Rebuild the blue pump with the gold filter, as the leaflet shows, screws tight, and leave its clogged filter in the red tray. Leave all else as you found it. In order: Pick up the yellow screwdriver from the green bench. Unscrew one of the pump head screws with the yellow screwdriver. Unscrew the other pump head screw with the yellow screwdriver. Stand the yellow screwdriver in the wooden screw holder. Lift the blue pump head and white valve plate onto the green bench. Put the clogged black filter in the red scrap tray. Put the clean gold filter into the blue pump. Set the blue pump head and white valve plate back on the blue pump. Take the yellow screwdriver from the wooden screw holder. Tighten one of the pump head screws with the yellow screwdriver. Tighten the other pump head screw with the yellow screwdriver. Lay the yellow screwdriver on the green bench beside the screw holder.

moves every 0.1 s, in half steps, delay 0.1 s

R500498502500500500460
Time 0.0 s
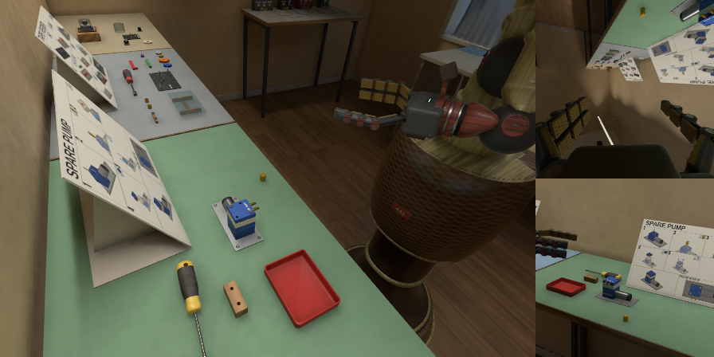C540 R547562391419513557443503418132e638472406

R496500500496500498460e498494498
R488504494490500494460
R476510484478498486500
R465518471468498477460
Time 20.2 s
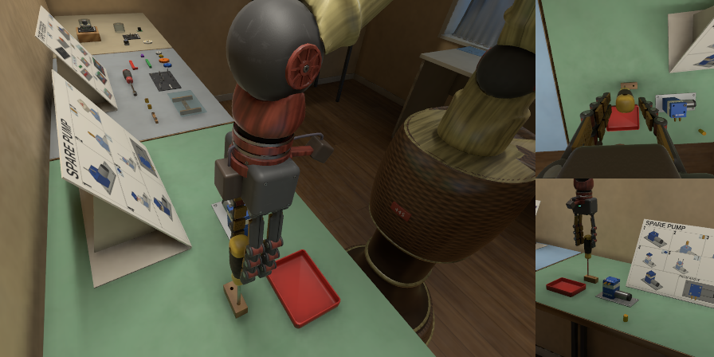C540 R496585311495600497455500589056e579473367

R492490500502496492500
R498492502
hold
hold
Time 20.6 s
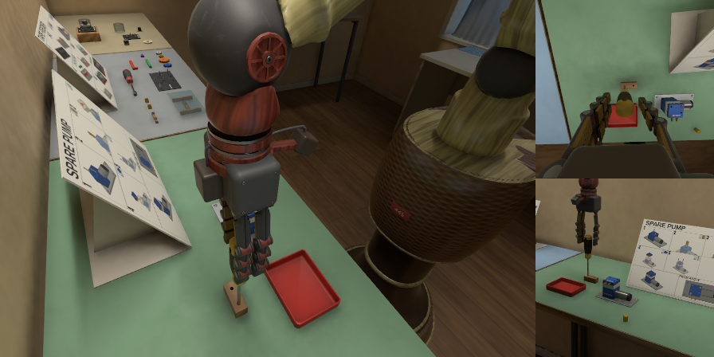C540 R495584310500600499453501588056e576474366

hold
hold
R500498502500500500460
R500496502500500500460
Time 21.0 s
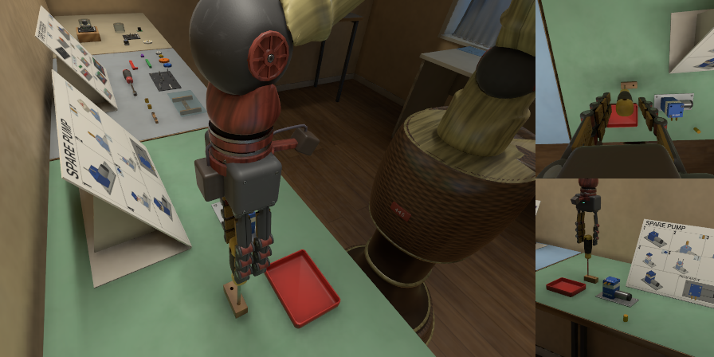C540 R495584310499600499453501588056e576474366

R500496504500500500460
hold
hold
R502496502500500500460
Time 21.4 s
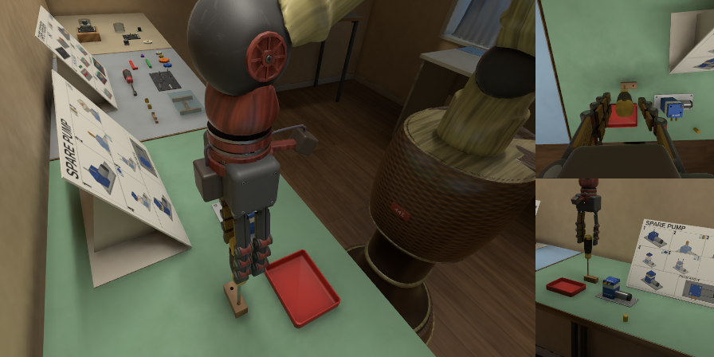C540 R495584311500600499453501588052e576474366

R502496502500500500460
R502496502500500500460
hold
hold
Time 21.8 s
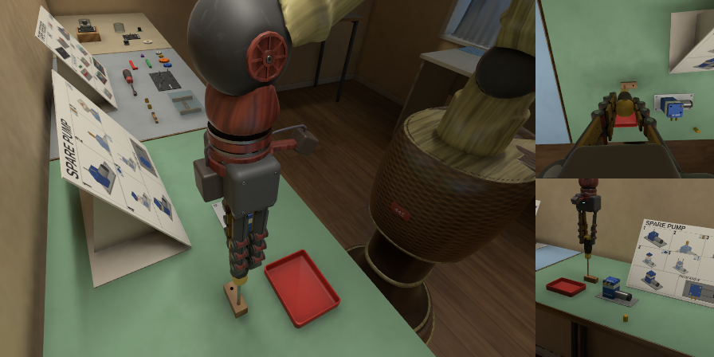C540 R495584310500600499453501588032e576474365

hold
hold
hold
hold
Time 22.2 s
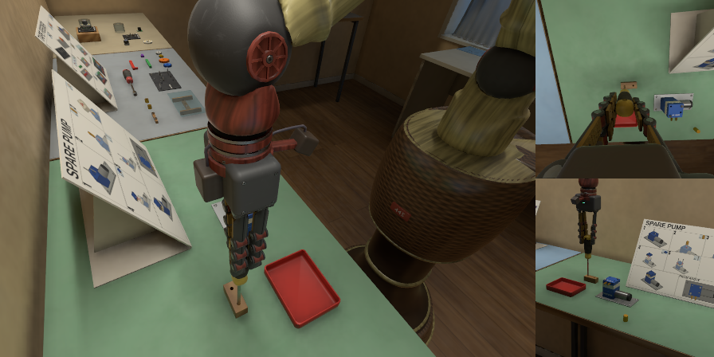C540 R495584310500600499453501588031e576474366

R500484504
R502470504498502502500
R506448510498506504500
R514436520496512506500
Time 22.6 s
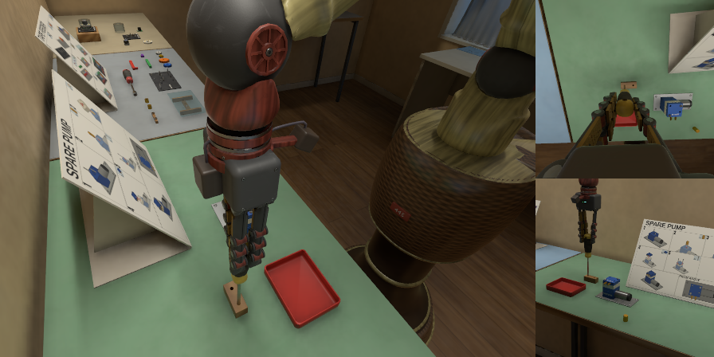C540 R495581310499600498453501588031e578472367

R527434543492528512500
R543444565486544518500
R554456583480558522500
R556460591476564522500
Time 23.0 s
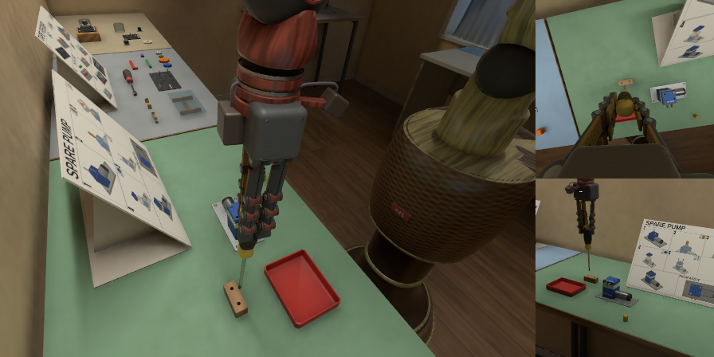C540 R501569320488599492474504596031e595459380

R548468593476572514500
R536472589476576506500
R516478580480580494500
R501480574484582484500
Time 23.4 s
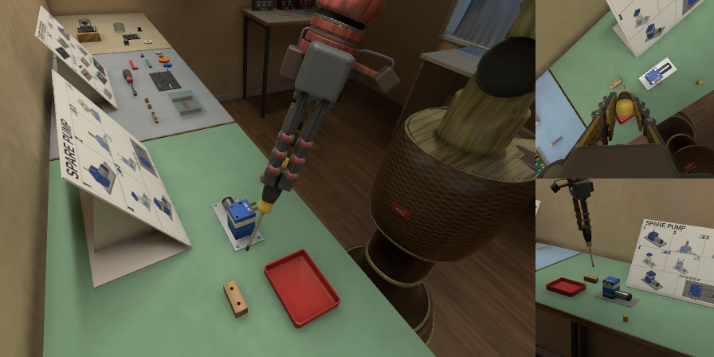C540 R510563338473595485523522595031e612451393

R483484564493578474500
R467486553499572468500
R457492543505566464500
R455498537507560466500
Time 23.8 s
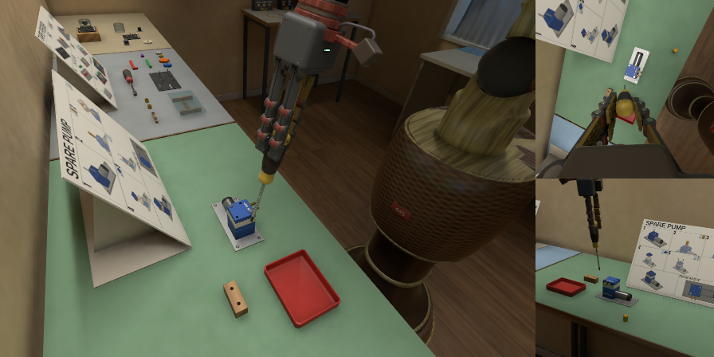C540 R506561349485599492571517568031e602452392

R465500529509546474500
R480498524506532484500
R494496512504516492500
Re478490494
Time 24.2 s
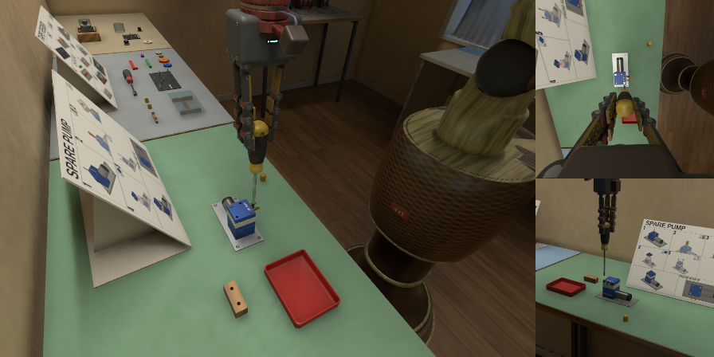C540 R499562355501600499590500544031e592456390

Re484488494
Re488492496
Re490496496
Re490496498
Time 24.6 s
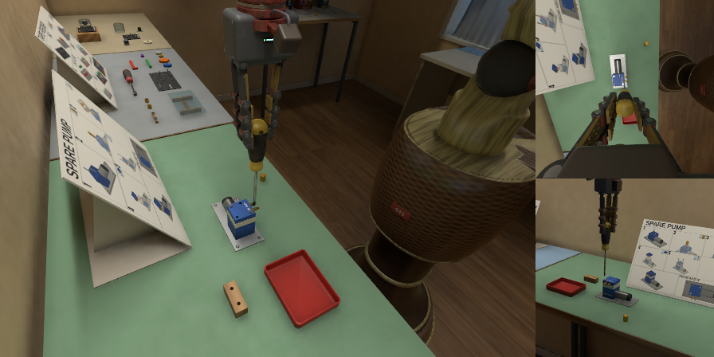C540 R499561355501600499590499544031e591455389

R502496502
hold
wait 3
R502498500
hold
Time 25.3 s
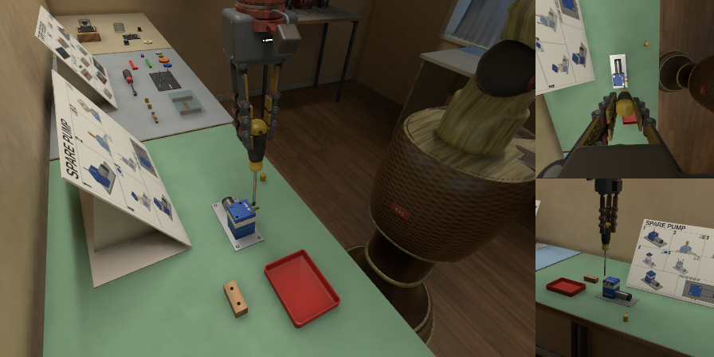C540 R499561355501600499590499544031e590455389

hold
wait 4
R500502500
R498508498500500502500
hold
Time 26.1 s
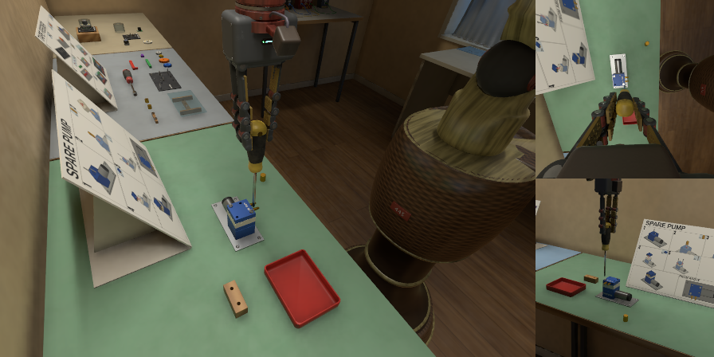C540 R499563354501600499590500544031e590455389

R500502500
R502504500
R502510502
R502508502
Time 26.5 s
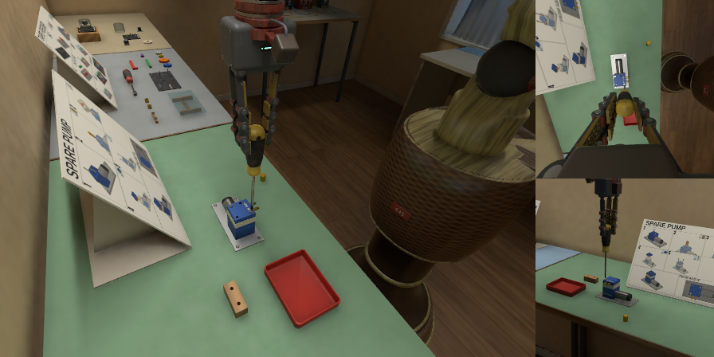C540 R499565354500600499590500544031e589455389

hold
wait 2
R504498500
R502500500
hold
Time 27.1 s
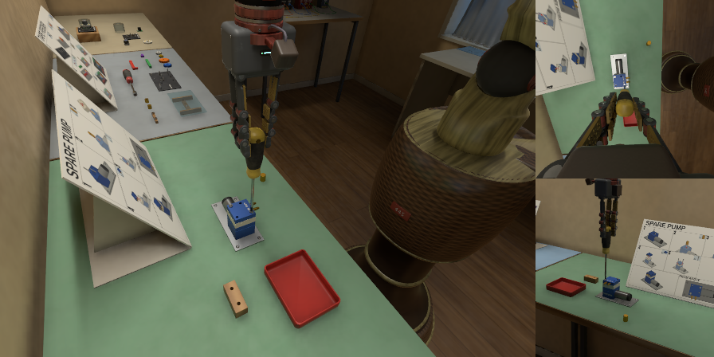C540 R499565354500600500590500544031e589456388

hold
R502500502498454500500
R500500504498408498500
R500500504498384498500
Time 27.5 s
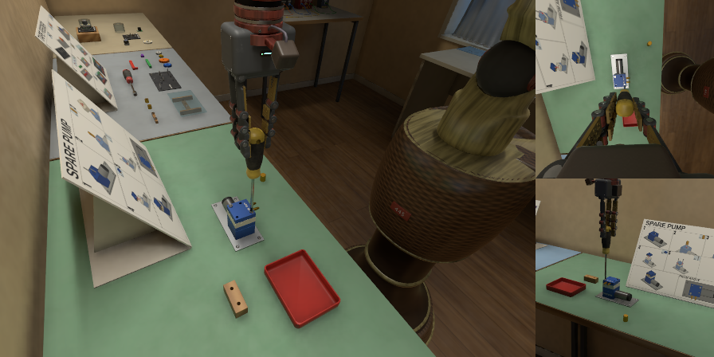C540 R498565354500600500580500560031e589456388

R502500502500382500500
R502500500500380500500
R502500502500380500500
R502500502500380498500
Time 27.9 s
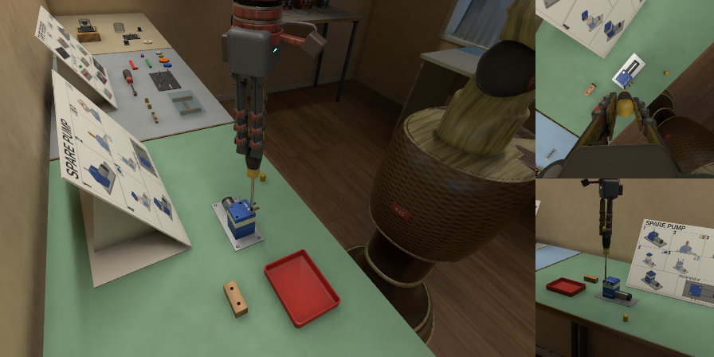C540 R498565354501600500511500599031e588456388

R502500502500380500500
R502500502500380500500
R502500502500380500500
R502500502500380500500
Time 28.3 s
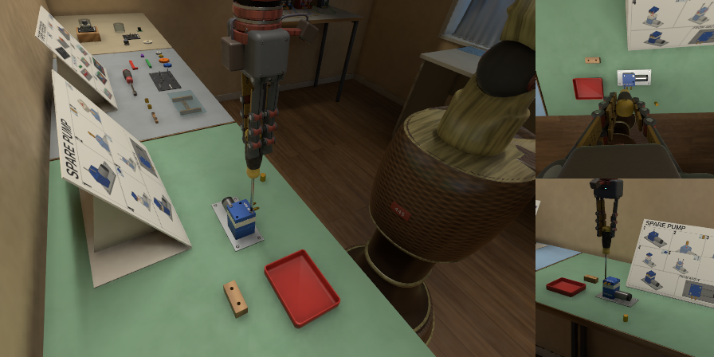C540 R498565354500600500434500575031e589456388

R502500502500380500500
R502500502500380500500
R502500502502380500500
R502500502502380500500
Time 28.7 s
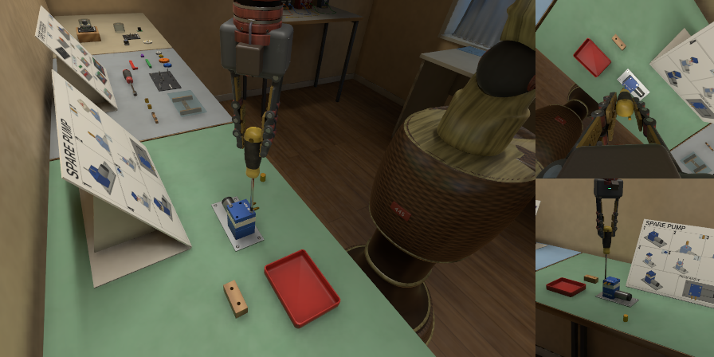C540 R498565354500600500400500503031e589456388

R502500502500378500500
R502500502500378500500
R502500502500380500500
R504500502500380502500
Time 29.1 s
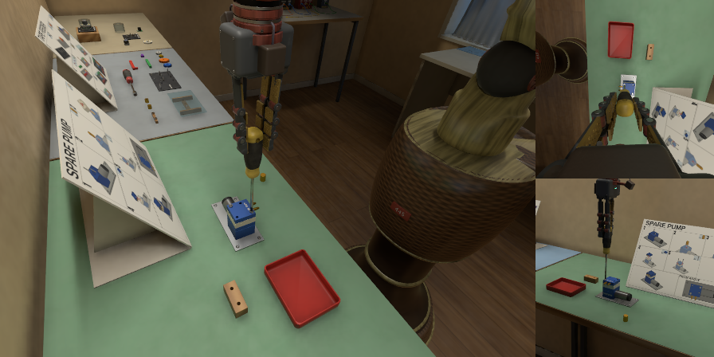C540 R498565354500600500431500428031e589456388

R504498502500388502500
R504494502500426502500
R502488502500476500500
R500486502500544500500
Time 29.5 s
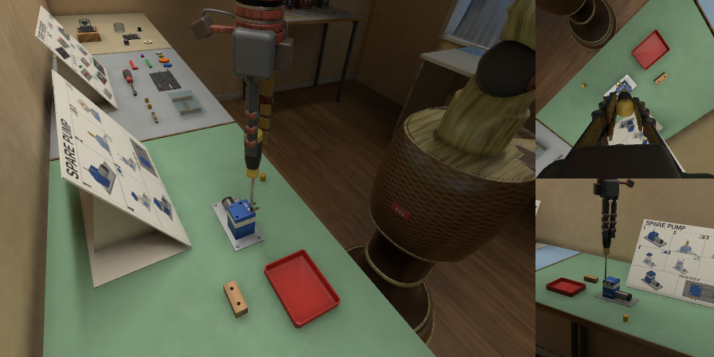C540 R498565354499600500486500401031e589455389

R500488502502596500500
R502494502502624500500
R502496500500628502500
R502496502500628502500
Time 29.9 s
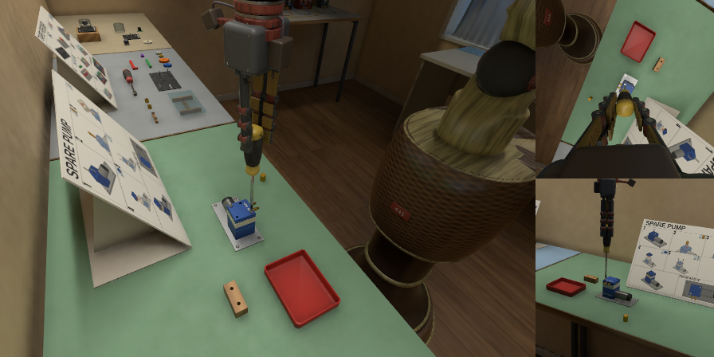C540 R498564354500600501429500429031e589455388

R502496502500628500500
R502496502500628500500
R502498502500628500500
R502498502500630500500
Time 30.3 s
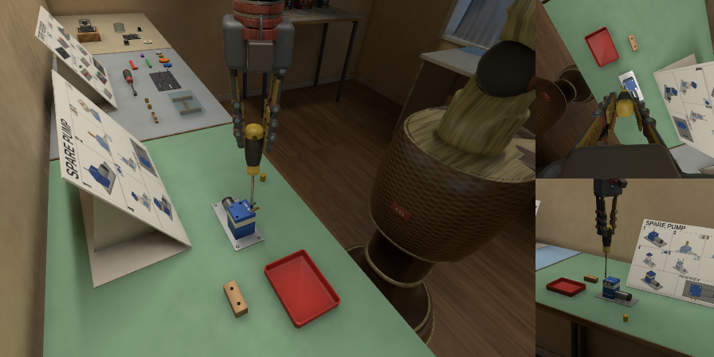C540 R498564354500600501401500510031e589455388

R502496502500630500500
R502496502500628500500
R502496502500628500500
R502496502500630500500
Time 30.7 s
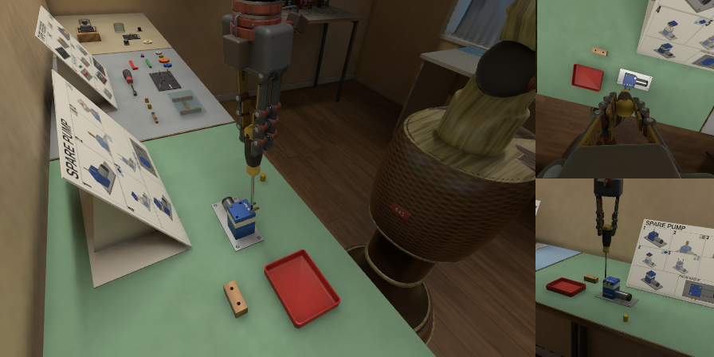C540 R498564354501600500446500584031e589455388

R502496502500630500500
R504496502500628502500
R504496500500628502500
R502496500500630500500
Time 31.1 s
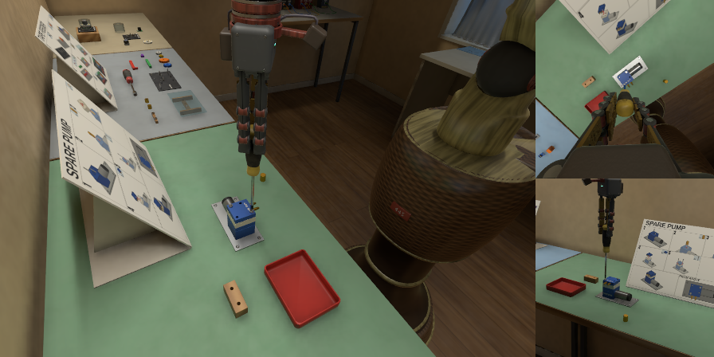C540 R498564354501600500532500595031e589455389

R502496500500630500500
R500498502500630500500
R502496502500626502500
R502496502500608500500
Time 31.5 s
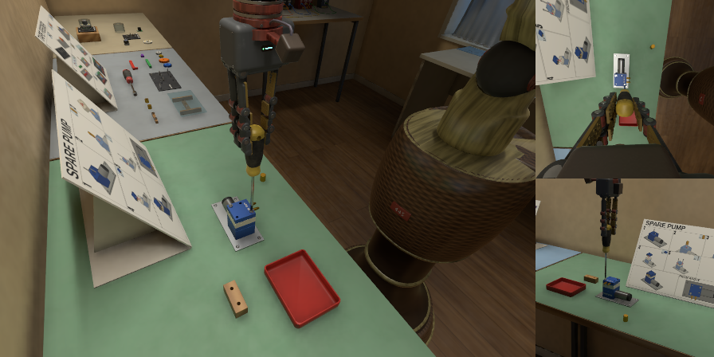C540 R498564354501600499594500534031e589455389

R504496500500584500500
R502504500500548500500
R502510500
hold
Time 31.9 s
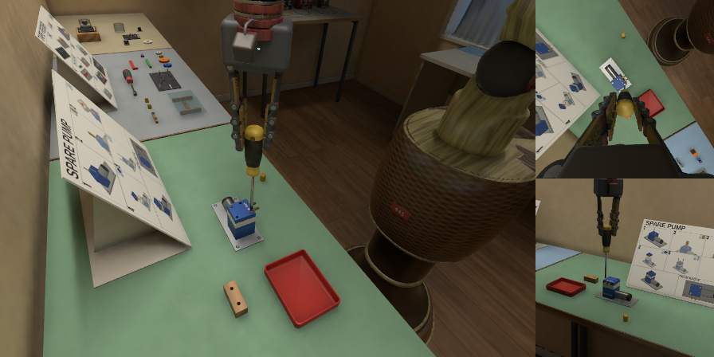C540 R498565354500600499599500485031e589455388

R502502502500500502500
hold
R502500502
R502500502500500500500
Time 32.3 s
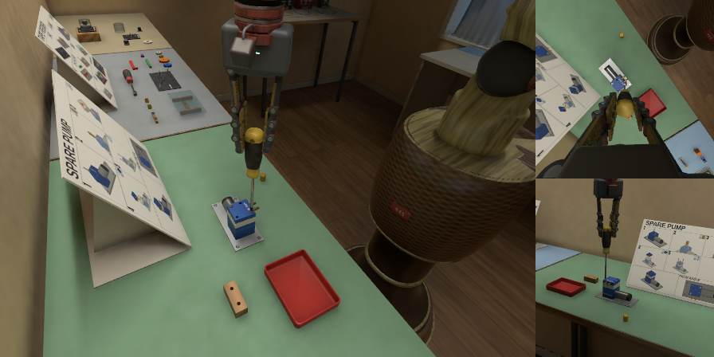C540 R498565354500600499599500484031e589455388

hold
hold
R502500502500452500500
R502500502500404500500
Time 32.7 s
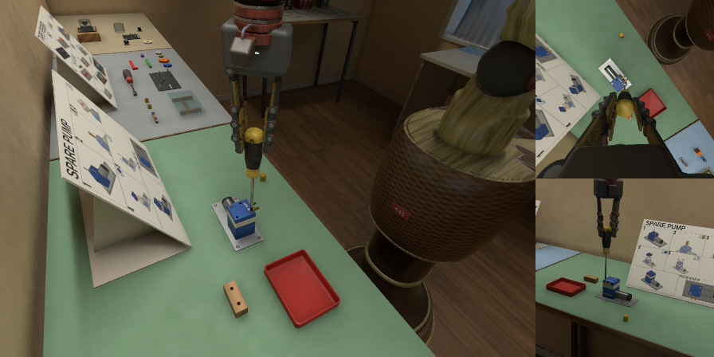C540 R498565354500600499599500485031e589455388

R502500502500376500500
R502500502500374500500
R502500502500374500500
R502500502500374500500
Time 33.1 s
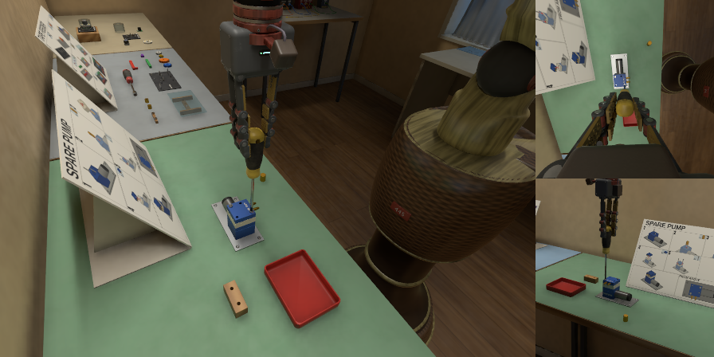C540 R498565354501600500578500563031e588455388

R502500502500374500500
R502500502500374500500
R502500502500374500500
R502500502500374500500
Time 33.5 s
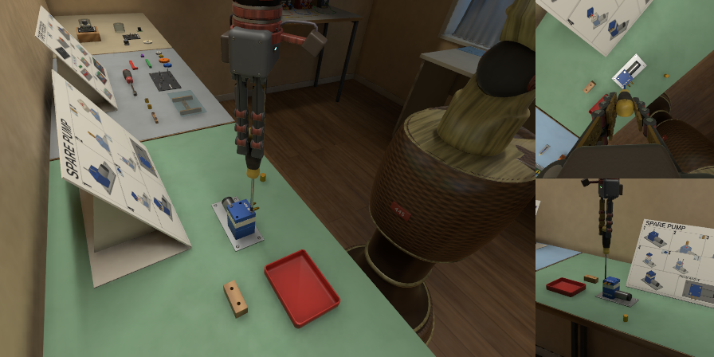C540 R498565354501600500503500600031e588455388

R502500502500374500500
R502500502500374500500
R502500502500374500500
R502500502500374500500
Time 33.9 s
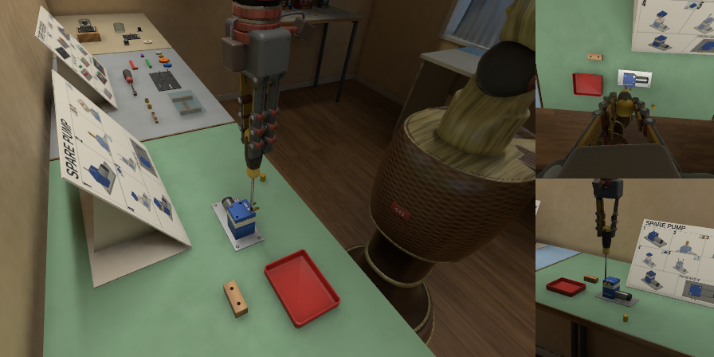C540 R498565354501600500426500567031e588455388

R502500502500374500500
R502500502500374502500
R504500502500372502500
R502500502502372502500
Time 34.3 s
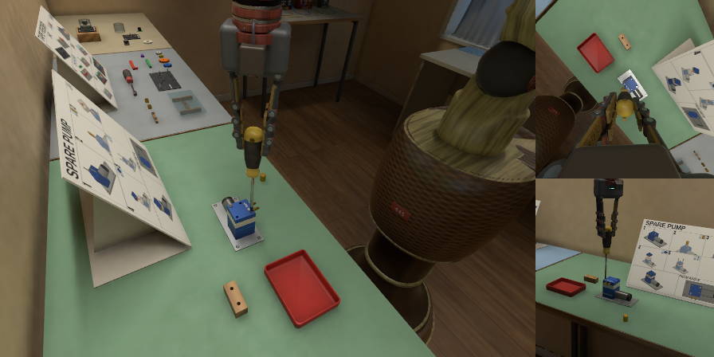C540 R498565354500600500401500488031e588455388

R502500502502374502500
R502500502500374500500
R502500502500374500500
R502498502500382502500
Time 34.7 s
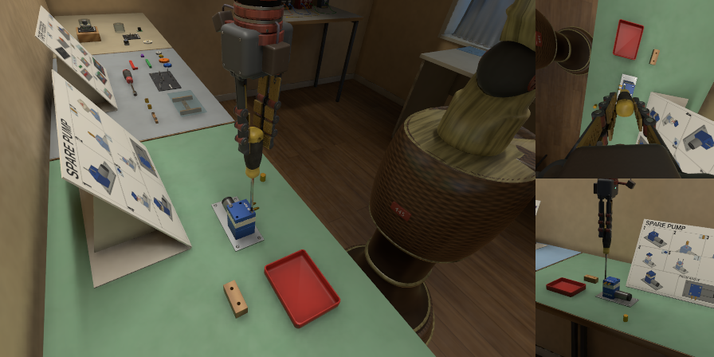C540 R498565354500600500445500416031e588455388

R504492502500422502500
R504486502500474502500
R502486502500544502500
R502490502500596500500
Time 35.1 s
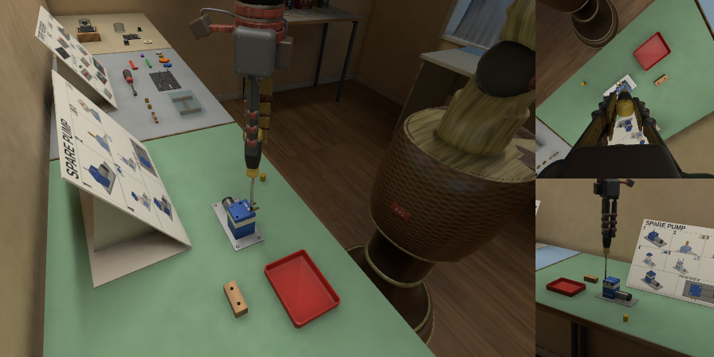C540 R498564354499600500483500401031e590454389

R502496502500622500500
R500496500500628500500
R502496500500628500500
R502496502500628500500
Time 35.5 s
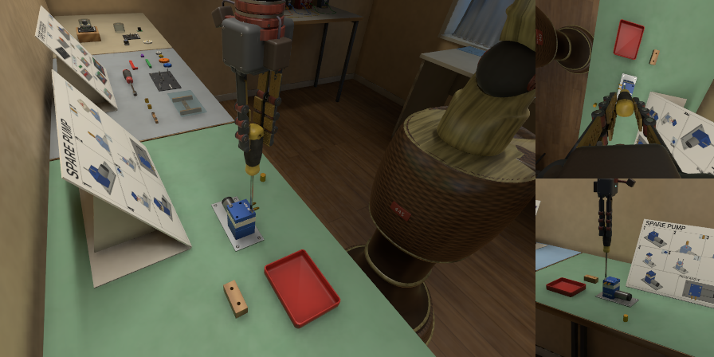C540 R498564354499600500416500446031e589454388

R502496502500628500500
R502496502500630500500
R502496502500630500500
R502496502500628500500
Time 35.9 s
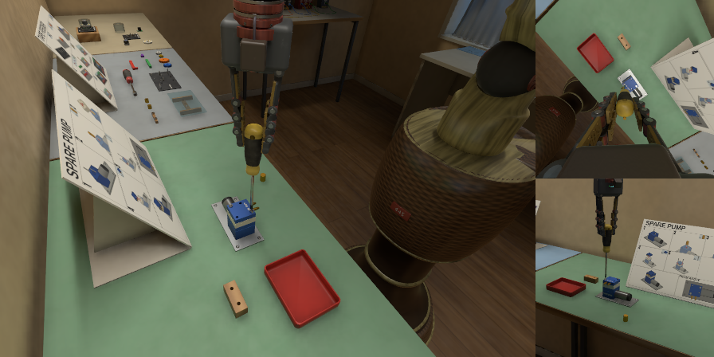C540 R498564354500600501405500532031e589454388

R502496502500628500500
R502496502500630500500
R502496502500630500500
R502496502500628500500
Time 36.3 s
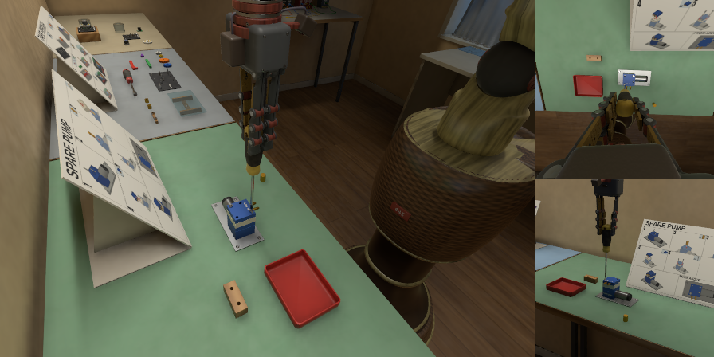C540 R498564354501600500466500594031e588454388

R502496502500628500500e494510496
R504498500500630502500
R504498500500630502500
R504494500500628500500
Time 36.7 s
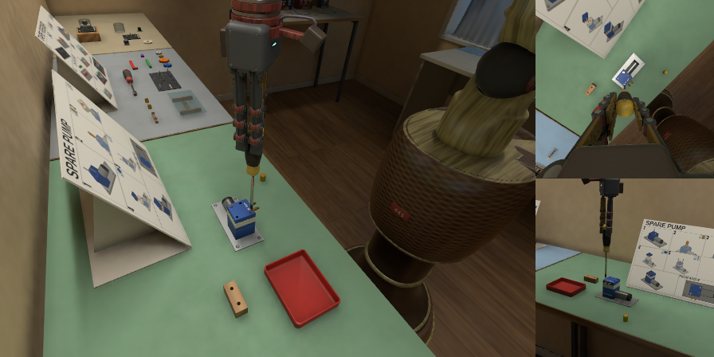C540 R498564354501600500553500585031e589455389

R502496502500628500500
R500498502500626500500
R502498502500608500500
R502496502500584502500
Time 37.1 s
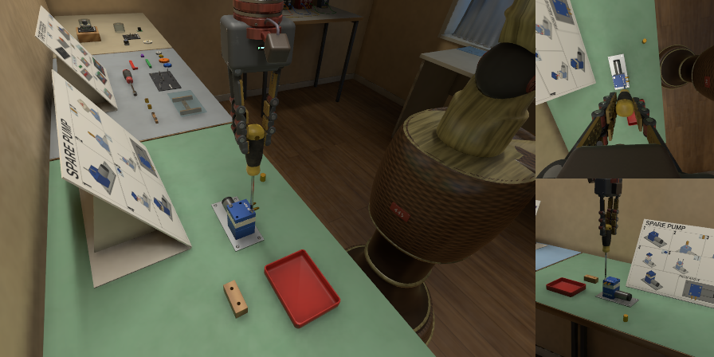C540 R498564354501600499599500514031e589455389

R502502502500550502500
R502508500
R504508500
hold
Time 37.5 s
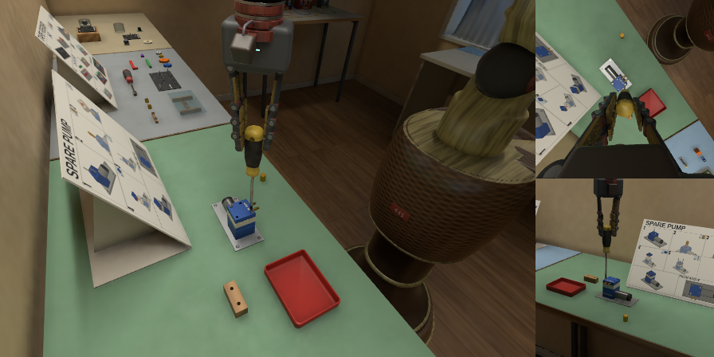C540 R498565354500600499599500484031e589455389

hold
R502500502500452500500
R500500502500404500500
R500500502500378500500
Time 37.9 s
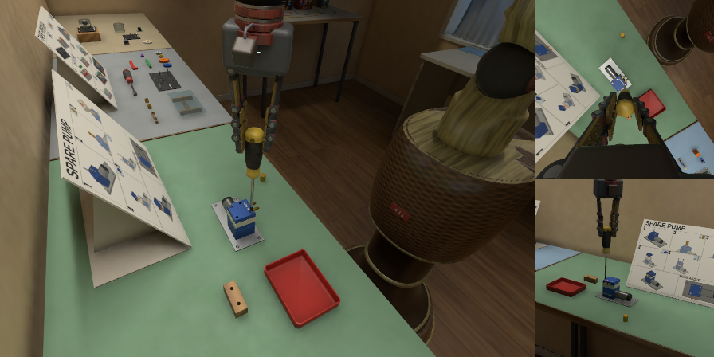C540 R498565354500600499600500504031e589455388

R502500502500376500500
R502500502500374500500
R502500502500374500500
R502500502500374500500
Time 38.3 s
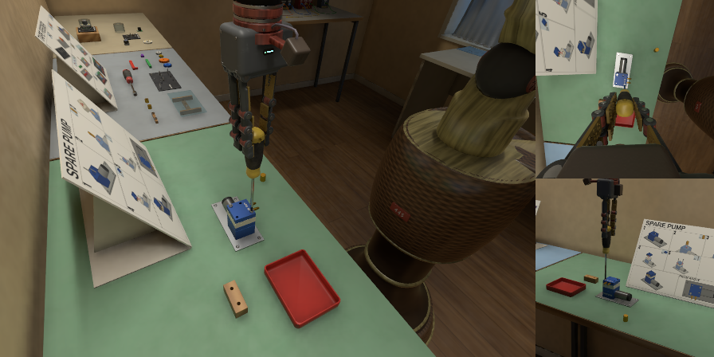C540 R498565354501600499562500578031e588455388

R502500502500374500500
R502500502500374500500
R502500502500374500500
R502500502500374500500
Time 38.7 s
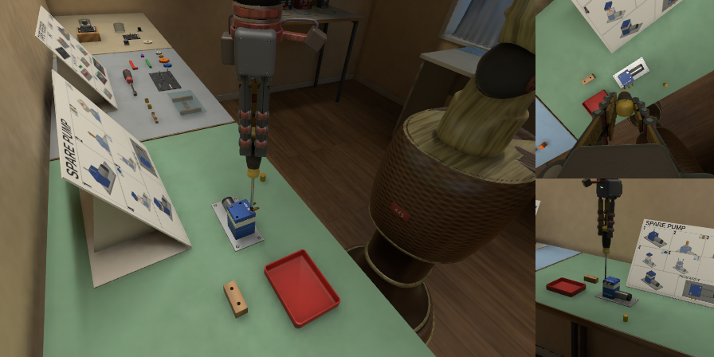C540 R498565354501600500481500598031e588455388

R502500502500374500500
R502500502502374500500
R502500502502374500500
R502500502502376500500
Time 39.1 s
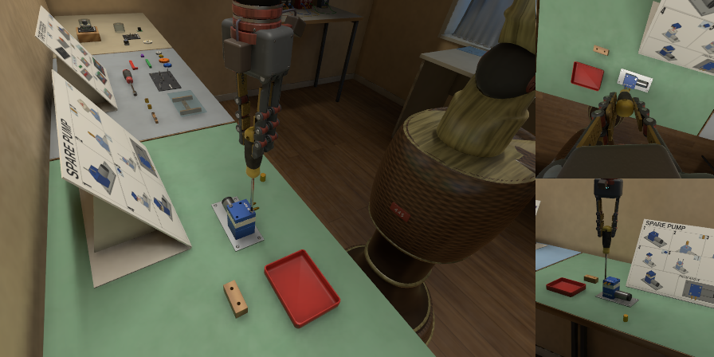C540 R498565354501600500413500549031e588455388

R502498502500376500500
R502498502500374500500
R502498502500374500500
R502498502500376502500
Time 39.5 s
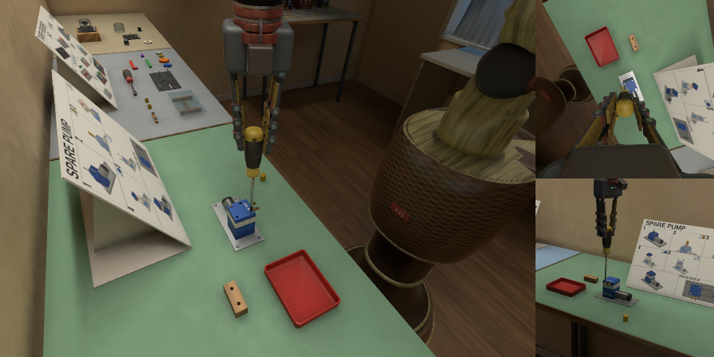C540 R498565354500600500406500465031e589455388

R502498502500376502500
R502498502500376502500
R502498500502384502500
R502492500500424502500
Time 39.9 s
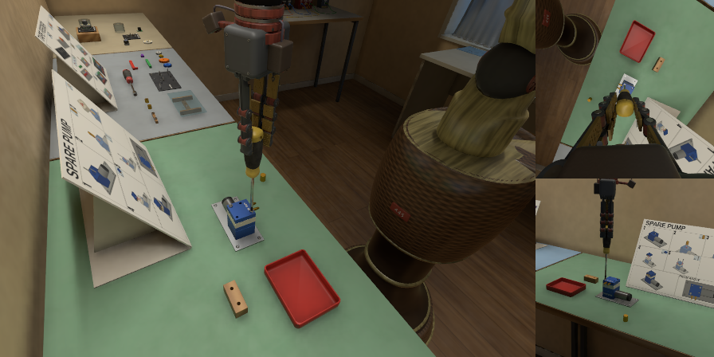C540 R498565354500600500465500406031e589455388

R502486502500476502500
R500484502500544500500
R502490502500596500500
R502496502500622500500
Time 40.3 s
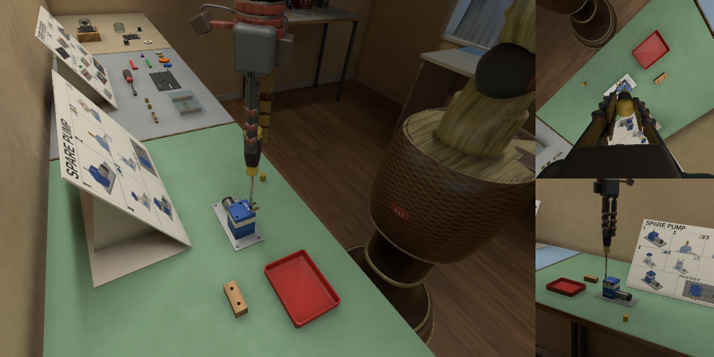C540 R498563354499600500467500406031e589454388

R502496502500628502500
R502494502500628500500
R502496502500628500500
R502496502500628500500
